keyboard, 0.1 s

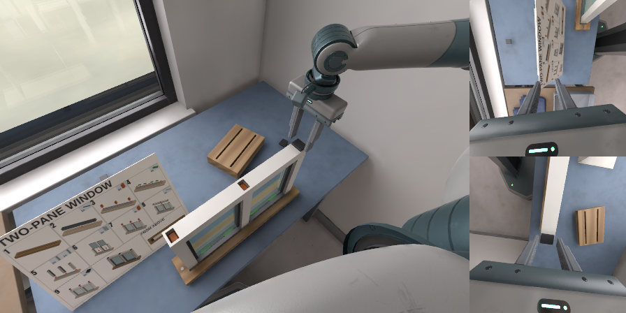R 183 490 411, 0 100 0, -62 0 78, 48. L -480 405 164, 0 100 0, 72 0 -69, 39. Base. Head -23 54. Camera 809, 0 81 59, 100 0 0

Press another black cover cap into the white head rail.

R> d2 r1 w13
